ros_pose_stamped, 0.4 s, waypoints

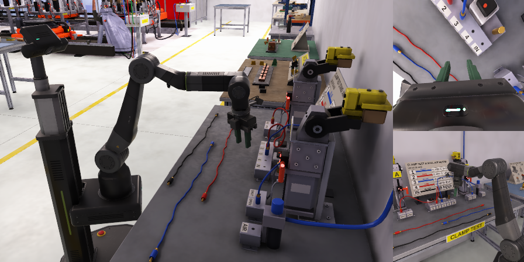R 587 -209 981, 14 7 -99, 48 -88 0, 40. Base. Camera 249 -1301 1548, 13 90 -42, 99 -14 -1
pose: {position: {x: 0.5874, y: -0.2091, z: 0.9808}, orientation: {x: -0.966, y: -0.245, z: -0.078, w: 0.018}}
gripper: {position: 0.0402}
base: {forward: 0.0000, left: 0.0000, turn_left: 0.000}

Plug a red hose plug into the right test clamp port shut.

pose: {position: {x: 0.5223, y: -0.2666, z: 0.9678}, orientation: {x: -0.926, y: -0.364, z: 0.094, w: -0.038}}
base: {forward: 0.0000, left: -0.0002, turn_left: 0.000}
